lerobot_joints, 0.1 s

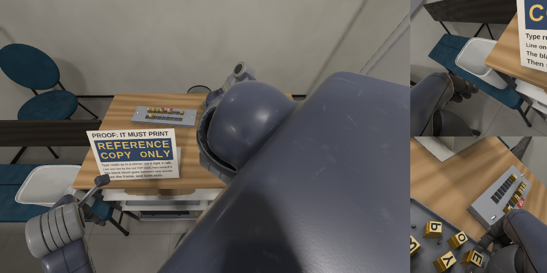R joints 101 50 -54 62 76 -94 -86, 291 -584 44, 0 0 -100, 81 58 0, 6, tips 15 32 124, 15 61 126, 7 44 68, -10 40 60, -21 40 54. L joints -34 17 -6 108 -21 -95 32, 428 3 97, 0 0 -100, -100 0 0, 96, tips 15 12 123, 21 -106 124, 4 -106 125, -13 -107 122, -28 -104 102. Torso joints 587. Base. Head -62 54. Camera 66 -67 638, 27 -52 -81, -88 -47 0
{"right_j1.pos": 100.8, "right_j2.pos": 50.4, "right_j3.pos": -54.5, "right_j4.pos": 62.3, "right_j5.pos": 76.3, "right_j6.pos": -94.4, "right_j7.pos": -86.4, "right_grip.pos": 6, "right_thumb_x.pos": 15.1, "right_thumb_y.pos": 32.0, "right_thumb_z.pos": 124.3, "right_index_x.pos": 15.3, "right_index_y.pos": 61.4, "right_index_z.pos": 125.5, "right_middle_x.pos": 6.6, "right_middle_y.pos": 44.1, "right_middle_z.pos": 67.8, "right_ring_x.pos": -9.7, "right_ring_y.pos": 40.4, "right_ring_z.pos": 60.2, "right_little_x.pos": -21.2, "right_little_y.pos": 40.1, "right_little_z.pos": 54.3, "left_j1.pos": -33.8, "left_j2.pos": 17.1, "left_j3.pos": -6.2, "left_j4.pos": 108.5, "left_j5.pos": -21.1, "left_j6.pos": -95.4, "left_j7.pos": 32.5, "left_grip.pos": 100, "left_thumb_x.pos": 15.0, "left_thumb_y.pos": 12.0, "left_thumb_z.pos": 123.1, "left_index_x.pos": 21.1, "left_index_y.pos": -105.7, "left_index_z.pos": 124.2, "left_middle_x.pos": 4.0, "left_middle_y.pos": -106.2, "left_middle_z.pos": 125.3, "left_ring_x.pos": -12.6, "left_ring_y.pos": -106.9, "left_ring_z.pos": 121.5, "left_little_x.pos": -28.2, "left_little_y.pos": -104.4, "left_little_z.pos": 102.2, "t1.pos": 586.8, "forward.pos": 0.0, "left.pos": 0.0, "turn_left.pos": 0.0, "pan.pos": -62.1, "tilt.pos": 54.0}

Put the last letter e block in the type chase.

{"right_j1.pos": 101.4, "right_j2.pos": 50.7, "right_j3.pos": -53.5, "right_j4.pos": 64.8, "right_j5.pos": 76.3, "right_j6.pos": -95.1, "right_j7.pos": -82.6, "right_grip.pos": 0, "right_thumb_x.pos": 15.7, "right_thumb_y.pos": 37.1, "right_thumb_z.pos": 123.0, "right_index_x.pos": 16.0, "right_index_y.pos": 56.4, "right_index_z.pos": 124.1, "right_middle_x.pos": 6.5, "right_middle_y.pos": 43.9, "right_middle_z.pos": 68.0, "right_ring_x.pos": -9.9, "right_ring_y.pos": 40.6, "right_ring_z.pos": 60.1, "right_little_x.pos": -20.7, "right_little_y.pos": 40.1, "right_little_z.pos": 54.1, "left_j1.pos": -33.8, "left_j2.pos": 17.1, "left_j3.pos": -6.2, "left_j4.pos": 108.5, "left_j5.pos": -21.1, "left_j6.pos": -95.4, "left_j7.pos": 32.5, "left_grip.pos": 100, "left_thumb_x.pos": 15.0, "left_thumb_y.pos": 12.0, "left_thumb_z.pos": 123.1, "left_index_x.pos": 21.1, "left_index_y.pos": -105.7, "left_index_z.pos": 124.2, "left_middle_x.pos": 4.0, "left_middle_y.pos": -106.2, "left_middle_z.pos": 125.3, "left_ring_x.pos": -12.6, "left_ring_y.pos": -106.9, "left_ring_z.pos": 121.5, "left_little_x.pos": -28.2, "left_little_y.pos": -104.4, "left_little_z.pos": 102.2, "t1.pos": 586.7, "forward.pos": 0.2, "left.pos": 0.1, "turn_left.pos": 0.0, "pan.pos": -61.9, "tilt.pos": 54.0}
